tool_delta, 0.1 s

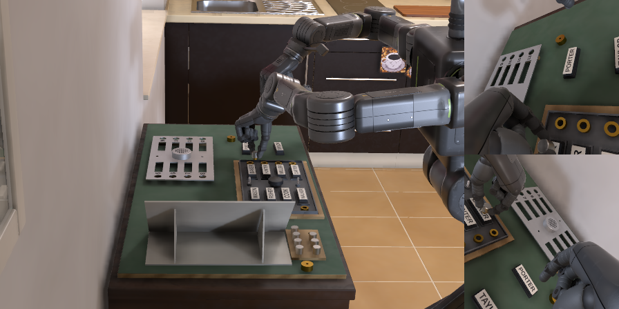R 139 660 2064, 0 100 0, -89 0 -45, 35, tips 15 12 125, 15 81 126, 6 44 74, -10 40 66, -21 39 59. L 81 729 1876, 1 100 0, 64 -1 -77, 4, tips 15 -33 124, 16 -59 126, 7 -45 63, -10 -43 56, -22 -42 51. Base. Camera 804, 1 37 93, 100 -3 0

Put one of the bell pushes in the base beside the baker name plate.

R500500500500500500500t500499500i500500500m500500500r500500500l500500500 L514464513501500500496t501489497i501511496m500501500r500500500l501501500 B500500500
